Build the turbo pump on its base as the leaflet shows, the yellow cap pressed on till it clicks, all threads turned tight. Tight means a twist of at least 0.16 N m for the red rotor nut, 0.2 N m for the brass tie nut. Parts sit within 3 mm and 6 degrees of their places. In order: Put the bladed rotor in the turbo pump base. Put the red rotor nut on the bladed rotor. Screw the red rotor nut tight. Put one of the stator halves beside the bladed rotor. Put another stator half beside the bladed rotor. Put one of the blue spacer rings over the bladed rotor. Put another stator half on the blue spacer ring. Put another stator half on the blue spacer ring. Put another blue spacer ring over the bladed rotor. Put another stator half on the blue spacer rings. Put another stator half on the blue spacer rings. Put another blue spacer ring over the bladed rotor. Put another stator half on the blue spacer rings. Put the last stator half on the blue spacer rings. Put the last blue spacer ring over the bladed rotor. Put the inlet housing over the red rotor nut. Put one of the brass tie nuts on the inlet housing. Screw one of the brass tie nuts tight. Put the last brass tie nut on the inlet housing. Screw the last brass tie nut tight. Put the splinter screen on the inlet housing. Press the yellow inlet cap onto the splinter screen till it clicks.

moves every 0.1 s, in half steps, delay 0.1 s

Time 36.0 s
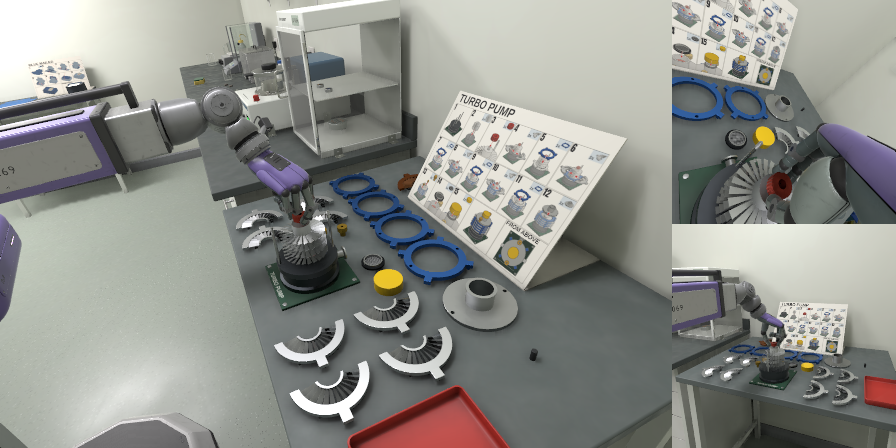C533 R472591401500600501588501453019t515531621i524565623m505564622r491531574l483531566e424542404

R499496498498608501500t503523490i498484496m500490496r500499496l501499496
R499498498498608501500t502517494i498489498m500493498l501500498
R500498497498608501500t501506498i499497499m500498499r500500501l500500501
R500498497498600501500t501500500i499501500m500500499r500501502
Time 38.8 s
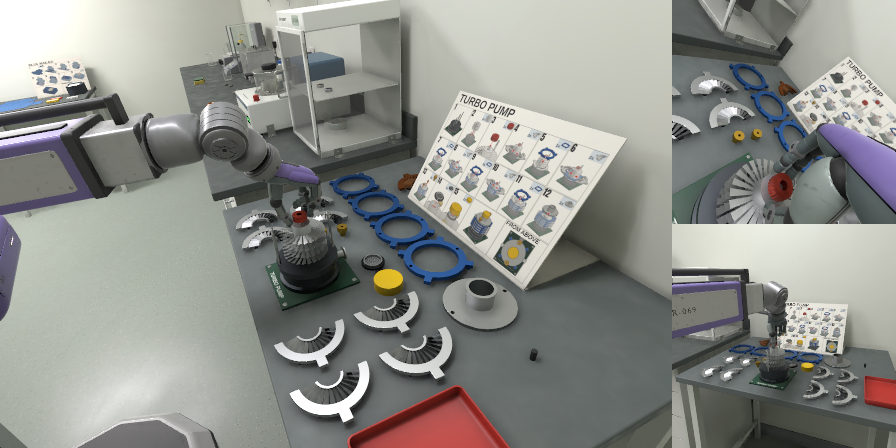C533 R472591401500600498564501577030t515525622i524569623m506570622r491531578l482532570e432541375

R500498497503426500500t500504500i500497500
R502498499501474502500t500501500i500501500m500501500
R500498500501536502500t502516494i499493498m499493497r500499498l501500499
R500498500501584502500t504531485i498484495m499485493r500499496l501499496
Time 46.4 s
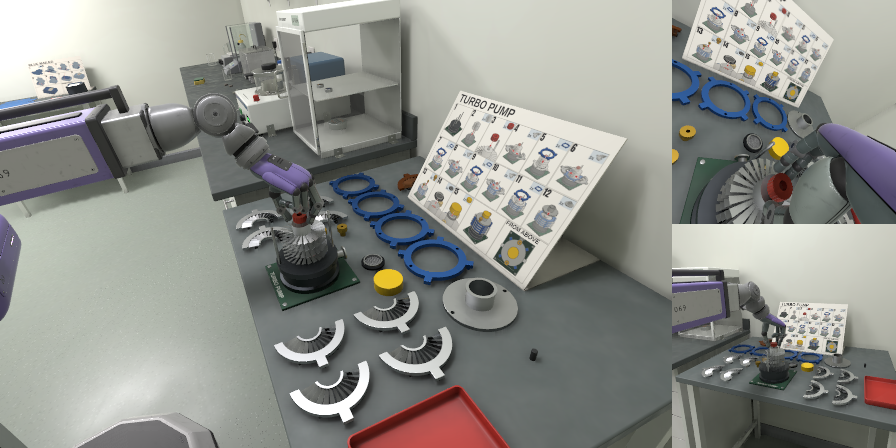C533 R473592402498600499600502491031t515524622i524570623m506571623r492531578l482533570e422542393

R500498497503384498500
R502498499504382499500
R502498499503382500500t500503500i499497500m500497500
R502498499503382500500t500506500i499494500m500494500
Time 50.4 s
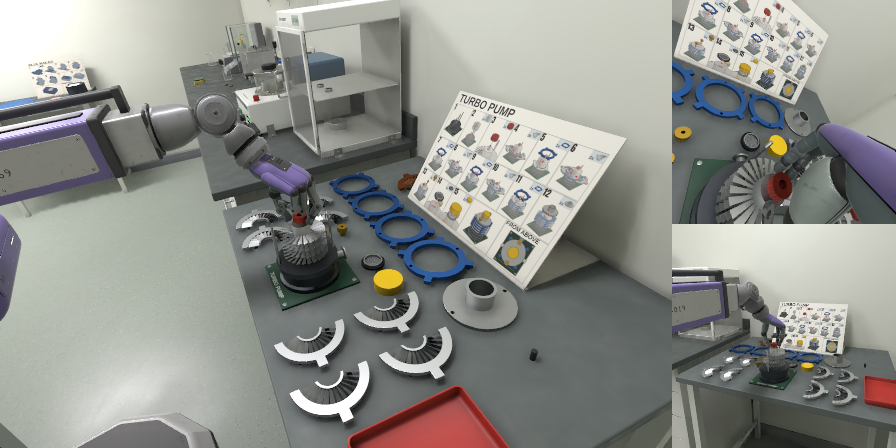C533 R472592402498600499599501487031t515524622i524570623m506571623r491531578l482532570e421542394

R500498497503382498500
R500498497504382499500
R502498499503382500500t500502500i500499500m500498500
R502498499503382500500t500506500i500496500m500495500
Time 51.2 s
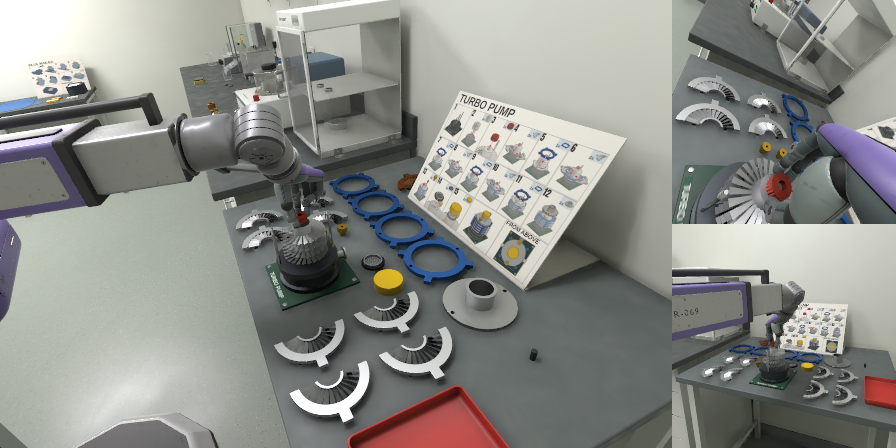C533 R473591401501600499521501598024t516528623i524567623m506566623r491531578l482532570e445542372

R499498498501584502500t504536481i497482494m499483492l501499496
R497498500501612502500t503528487i498486496m499487495r500499496l502499496
R498498501500618500500t503525489m500488495r500499496l502499496
R500496500499616498500t503527487i498484495m500486494r500499496l501499496
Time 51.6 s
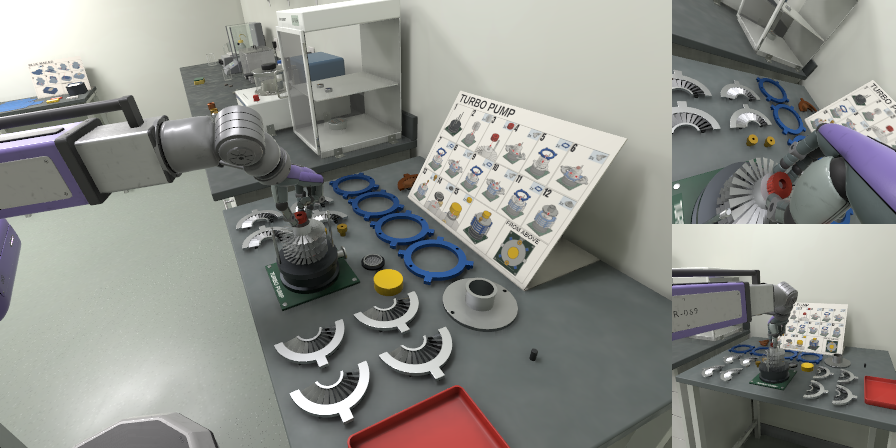C533 R473592401499600500561501580019t515531621i523566623m505565622r491530575l483531566e434542374

R500496500499618498500t503528487r500499496l501499496
R500498500499618498500t503526488i498485496m500487495r500499496l501499496
R500498500498616497500t503525489i498486496m500488495r500499496
R500498500498618497500t502524490i498487497r500499496l500500498
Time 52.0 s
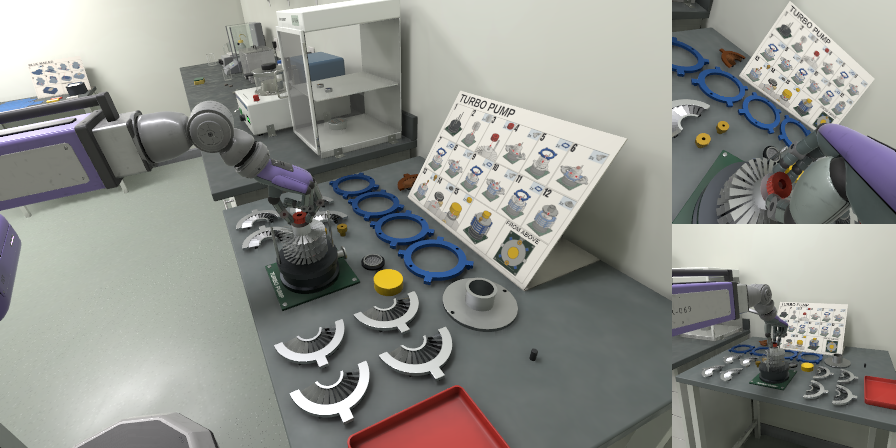C533 R472592401498600501599501513019t515531621i524566622m506565622r492529571l484530561e422542387

R502498499497618500500t502523490m500489496r500499496
R502498499497618500500t502522491i498488497r500499496l500501499
R502498499498620501500t502521491m500490496r500500496l500501499
R500498497498620501500t502520492i498490497m500491497l500501499
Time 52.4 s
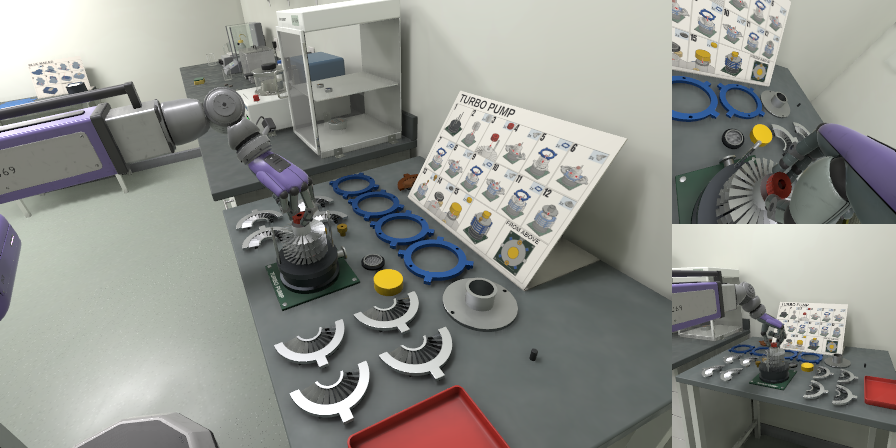C533 R472592401500600501579501439020t515531621i524565623m506565622r492528567l483530558e425542405

R500498497498618501500t501515494i498493498m500494497r500500498
R500498497497618502500t500506498i499498499m500498499r500500501
R500496497498612504500t500501500i500501500m500501500l500499501
R500496497498576504500t501500500
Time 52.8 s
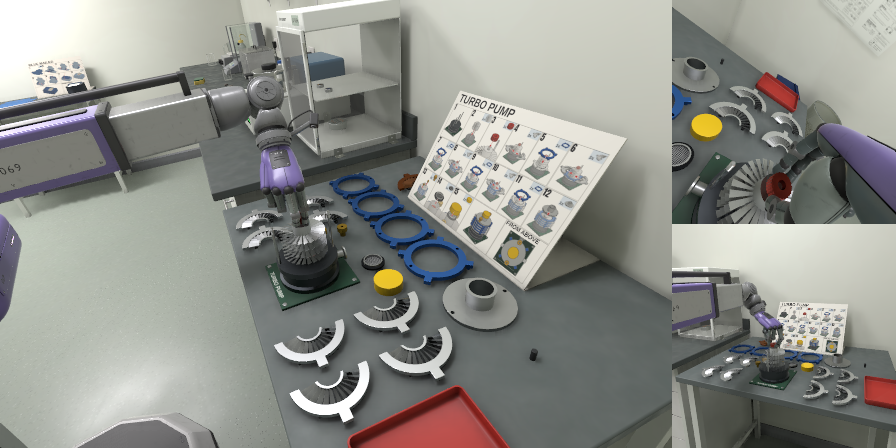C533 R473592401501600501512501401021t515529621i524565622m507565622r492528566l483531557e442542417

R500496497500534503500t501500500i500501500m500501500
Ri500501500m500501500
Rt501499499i500503500m500503500
R499498498t501498499m500503500
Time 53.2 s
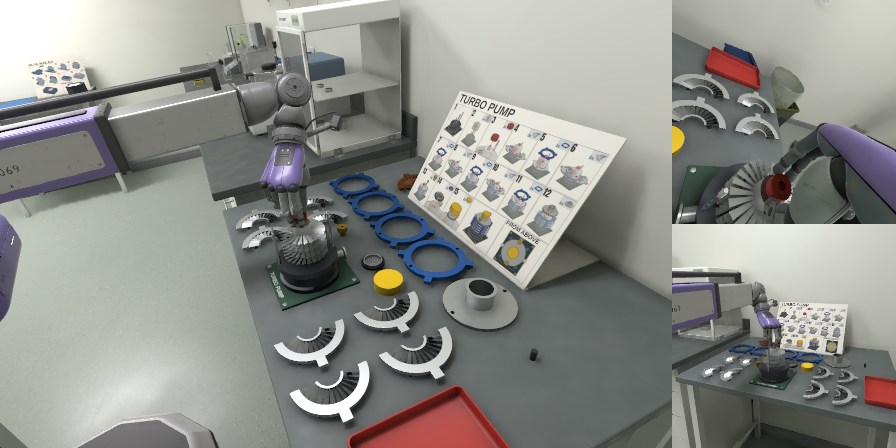C533 R473592401500600500478500402025t515527622i524567622m507567622r492528567l483530558e452542419

R499498498500476500500m500502500
R499500498500434500500t500499500m499500500
R497498500500398500500t499499500r500500503l500500502
R496498498500384500500t499499501m500500501l500501508
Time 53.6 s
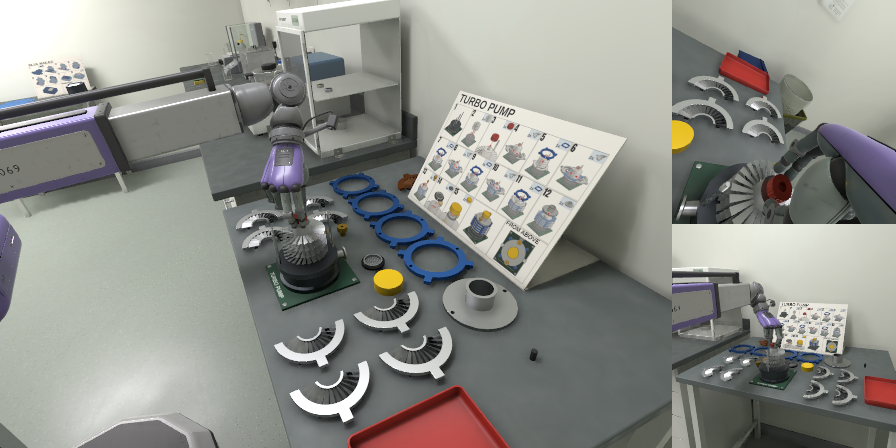C533 R473592401500600500496500400029t516525621i524569622m506570622r492528567l483530558e447542419

R496498498500382500500i500501501m500501501r499503506l500501507
R498498497500384497500r500501504l500501505
R499498498500384497500m500501500r500501503
R499498498502382499500r500501503l500501502
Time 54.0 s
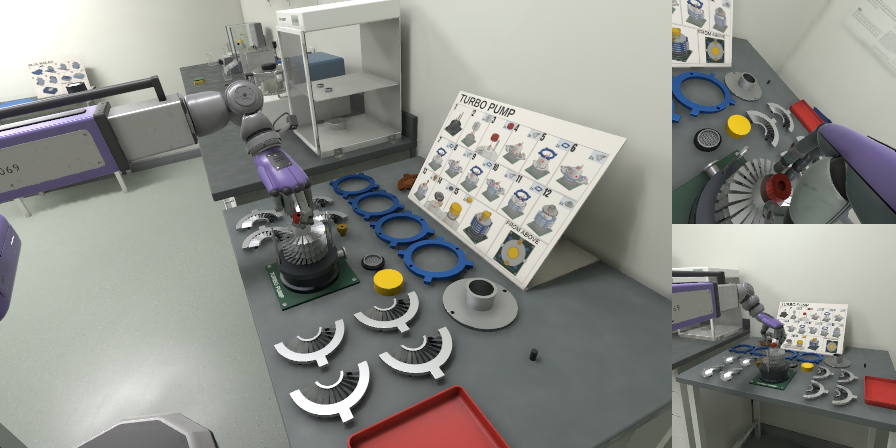C533 R473592401499600500568501427031t515524622i524570623m506570623r492530573l483531564e429542409

R497498500502380499500l500501502
R498496497503382498500r500501503l500501502
R498496497503382498500l500501505
R500498497503382498500
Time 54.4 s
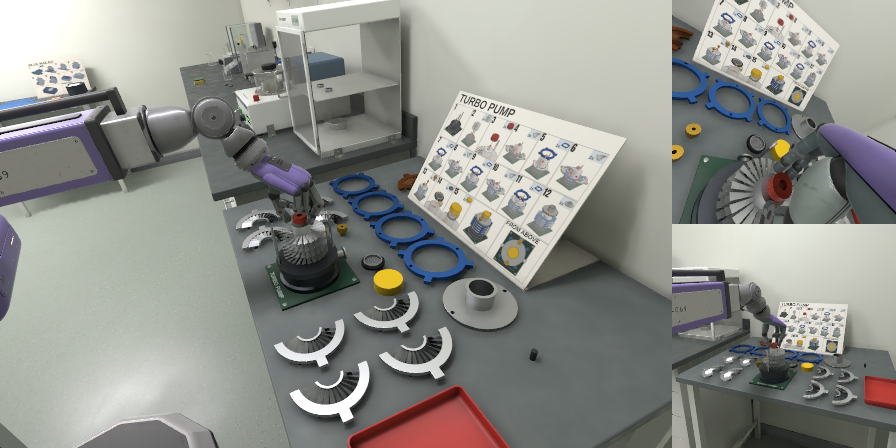C533 R472592402498600499600502497031t515524622i524570623m506571623r492531576l482532567e421542392

R502498499503382498500
R502498499504382499500
R500498497503382500500t500504500i500494500m500496500
R500498497503380500500t500505500m500495500
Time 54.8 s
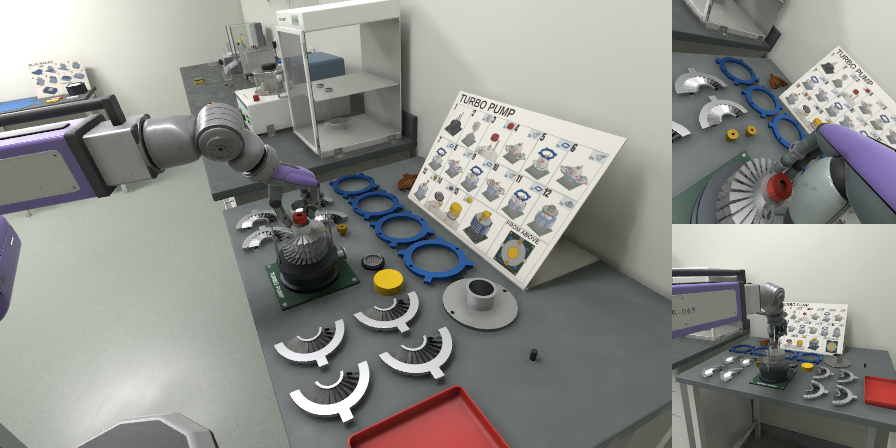C533 R472592401500600499572501569031t515524622i524570623m506571623r492531578l482532570e430542377

R502496499503404500500t500505500m500495500
R500496500503448500500t500501500i499497500m500499500
R499498498503506500500t501509497i499492499m500496498r500500498l500500499
R497498500501562502500t502520492i498488497m500491496r500499496l501499497
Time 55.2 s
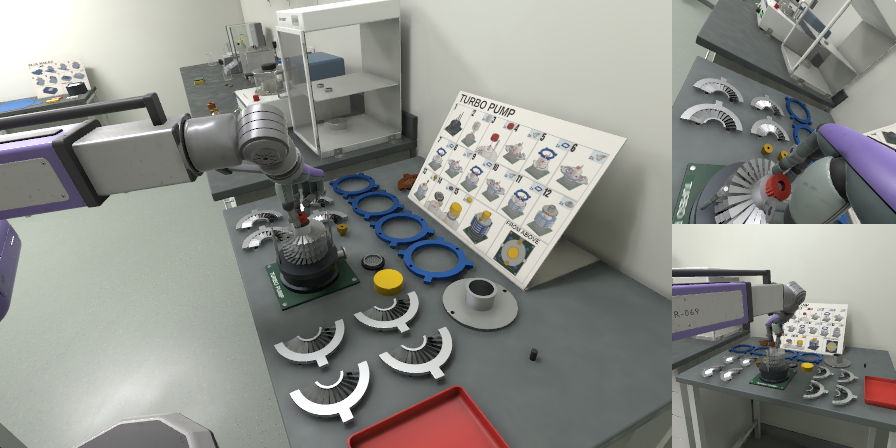C533 R473592401501600499519500598024t515527622i524566623m506566623r492531578l482532570e446542372

R497498500501600502500t502525489i498485496m500488495l501499496
R497498500500616500500t503523491m500490496r500499496l502499496
R499498498499618498500t504525490i497484496m499488495r500499496l502500496
R499498498499618498500t505525490m499487495r500499496l501500496
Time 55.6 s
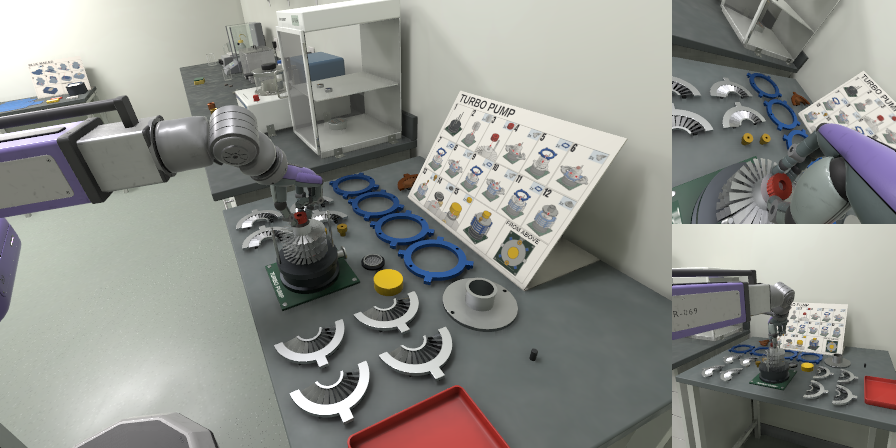C533 R473592401499600500567501574019t513530621i525564623m506565622r492530575l483531566e432542375

R499498498499618498500t505523491m499488496r500499496l501499496
R499498498499616498500t505520493i497487497m500490497r500499496l500499496
R499498498498618497500t504516494i498489497m500493497r500499496l500500496
R499498498496618498500t504513496i498491498m500495498r500499496
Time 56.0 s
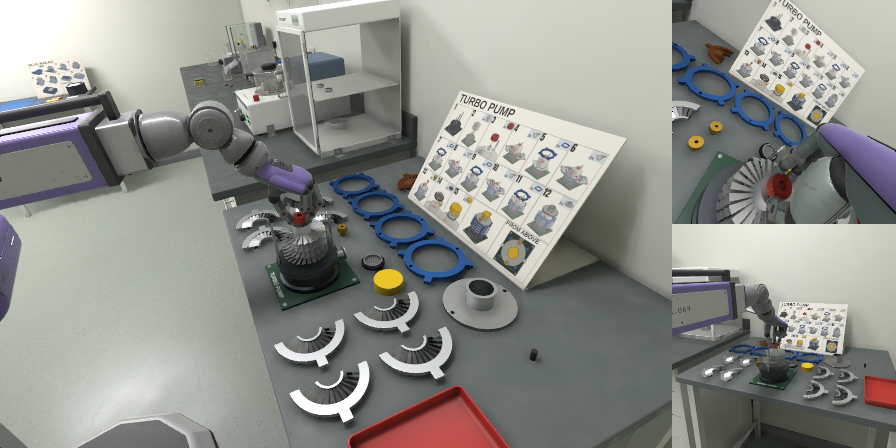C533 R473592401499600501600501504019t514530621i524564623m506564622r492529570l484530561e421542389

R499498498497618500500t503510497i499493499m500497499r500499496
R499498498498618501500t503508498r500500496l500500498
R499498498498620501500i499494499m500498500
R499498498498620501500
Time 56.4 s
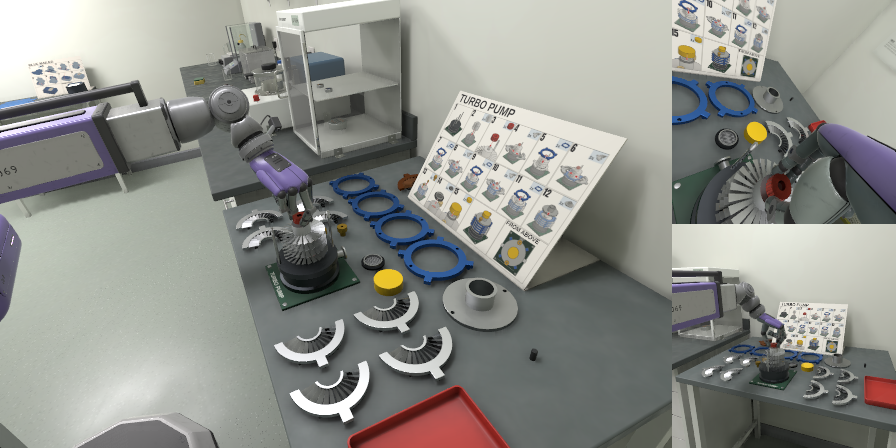C533 R473592401500600501573501432020t515529622i525564623m506565622r492528566l483531557e427542407

R500498500497618502500t501505499i499497500m500499500r500500499
R500498500497620502500t500501500i499500500m500500499r500500501l500500501
R500498500497594502500t500500499i500501500m500501500
R499498498500552503500t500499500i500501500
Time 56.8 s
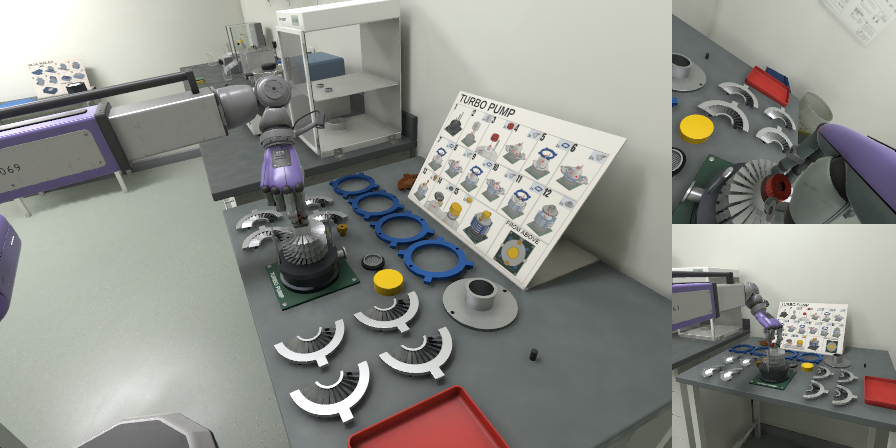C533 R473592401501600500502500400022t515528622i525564623m506565623r492528565l483531556e445542418

Ri500501500m500501500
Rt500499500i500501500m500501500
Rt501496500i500505500m500504500
Rm500503500
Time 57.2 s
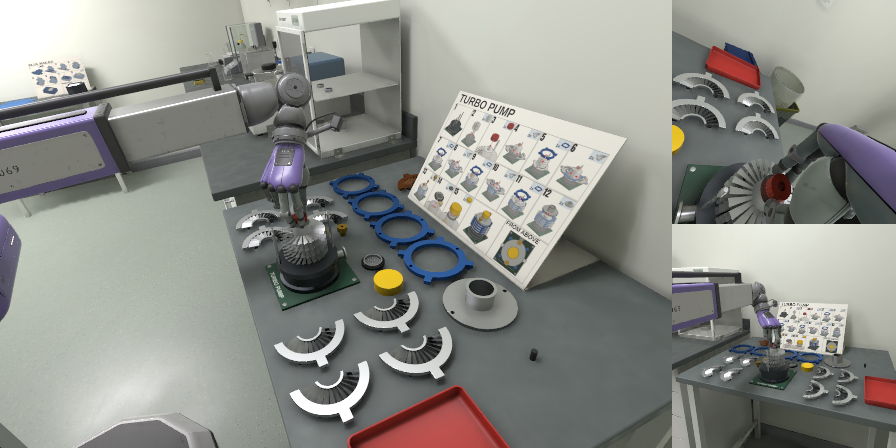C533 R473592401500600500479500402025t515526622i525566623m506567623r492528566l483531557e452542419

R499498498500486500500t500498500i500504500r500500503l500500502
R499498498500448500500t500501500m500501500r499501506l500500506
R499498498500408500500i499501500l500501509
R496498498500388500500r499502507l500501509
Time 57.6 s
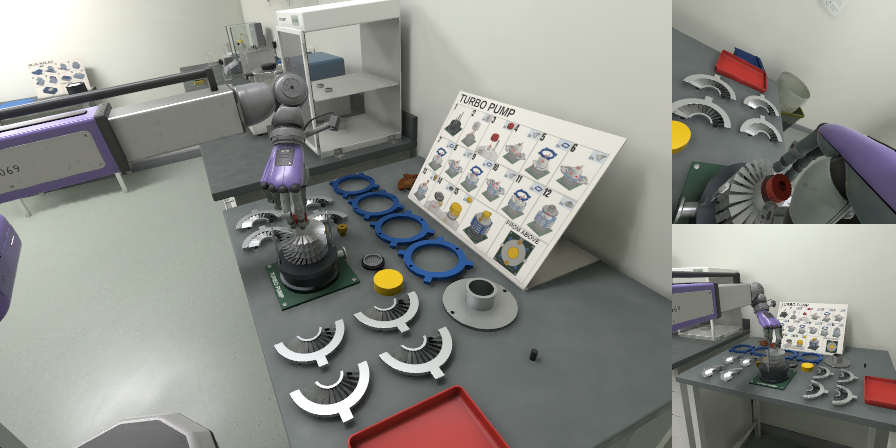C533 R473592401499600500492500400032t515523622i525571623m506570623r492528569l483530559e449542419

R496498498500384497500r500502505l500501505
R497498500500382497500r500502504l499501504
R499498498500382497500r500501502l500501502
R499498498502382499500i500499500l500501502
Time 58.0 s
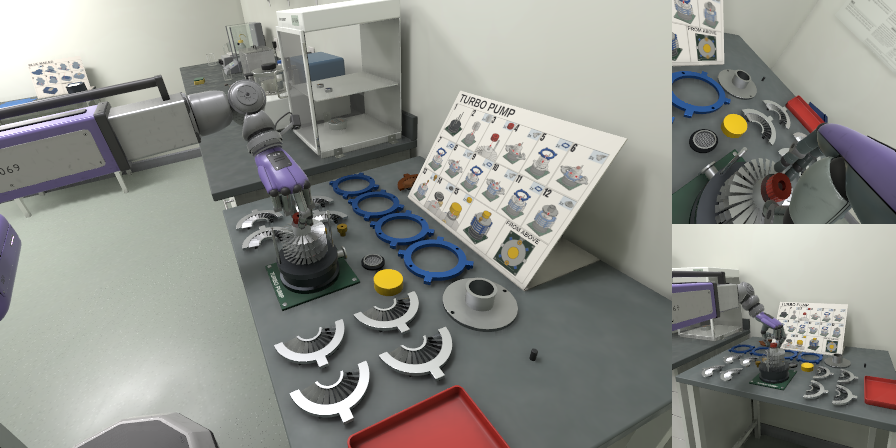C533 R473592401499600500556501417031t515524622i524571623m506570623r492530576l482531567e430542410

R498498497502382499500l500501502
R498496497503382498500
R498498497503384498500
R500498497503384498500l500500501
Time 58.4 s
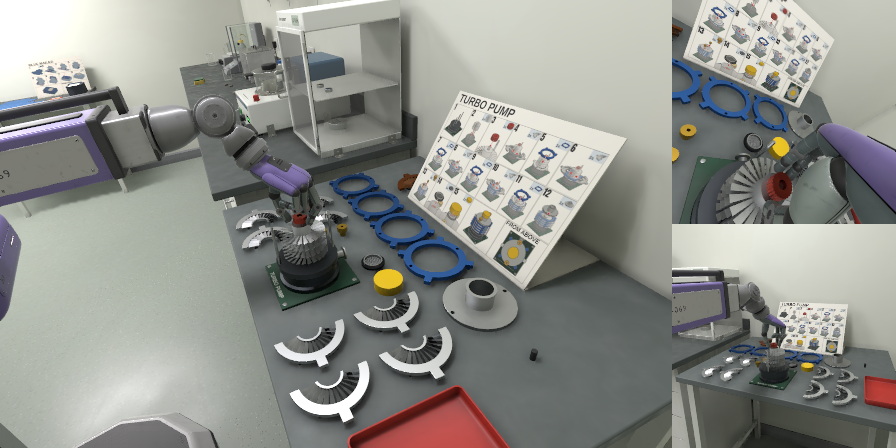C533 R472592401498600499600502492031t515525622i524570623m506570623r492531578l482533569e421542393

R500498497503382498500
R500496497503380498500
R502496499504382499500t500503500i500494500m501498500
R502498499503384500500t500505500m501495500
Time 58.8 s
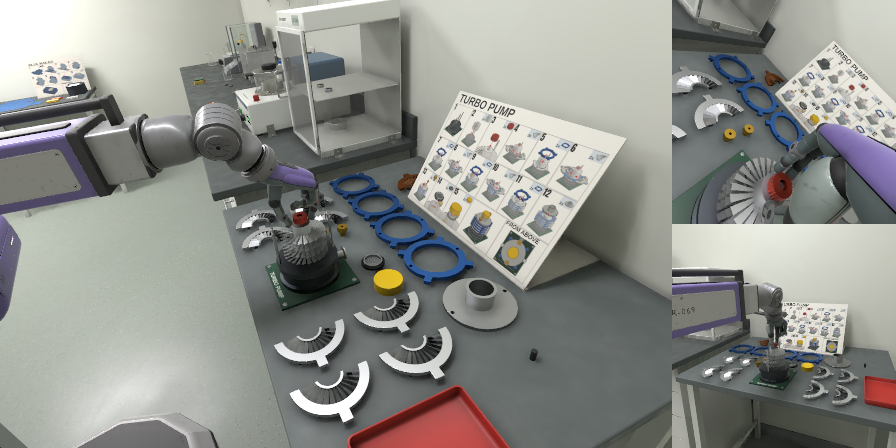C533 R472592401500600498576501565031t515525622i524570623m506570623r491531578l482532570e429542377

R502498499503396500500t500505500m500495500
R502498499504436502500t500501500i500497500m500499500
R500498497502486503500t501512496i499491498m499496498r500500498l501500499
R499498498501548502500t502523491i498486497m499490496r500499496l501499496
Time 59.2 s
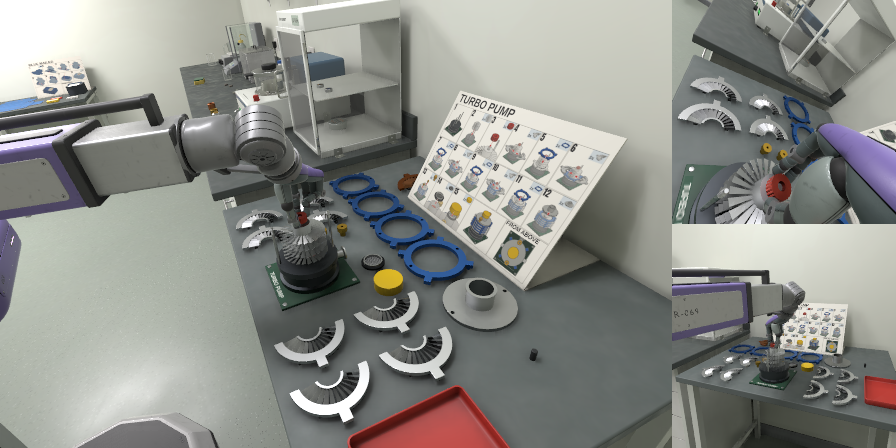C533 R473592401501600499523500597024t516527622i524566623m506566623r491531578l482532570e445542371

R497498500500590500500t502527489i497484496m499488495l502499496
R497498500500612500500t503525489r500499496l502499496
R497498500500618500500t503525490i497483496r500499496l502500496
R499498498499620498500t504522491i498484496r500499496l501499496
